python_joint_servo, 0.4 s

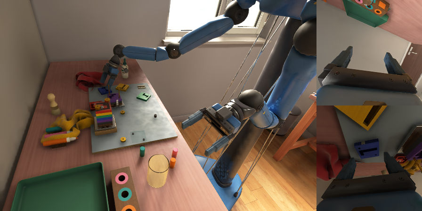R joints 17 46 44 18 -68 -41, 756 -350 63, 44 17 -88, -36 93 0, 83. L joints 17 -15 144 0 -57 8, 488 341 267, 91 28 -31, -33 93 -13, 94. Torso joints 805. Base. Camera 715 651 626, -25 -77 -59, -97 24 9
right.servo_j([0.290, 0.802, 0.762, 0.318, -1.185, -0.719])
right.gripper.move(0.083)
left.servo_j([0.295, -0.256, 2.506, -0.007, -0.991, 0.144])
left.gripper.move(0.094)
torso.move(0.805)
base.move(0.000, 0.000, 0.000)

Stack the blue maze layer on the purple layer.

right.servo_j([0.289, 0.818, 0.671, 0.328, -1.114, -0.744])
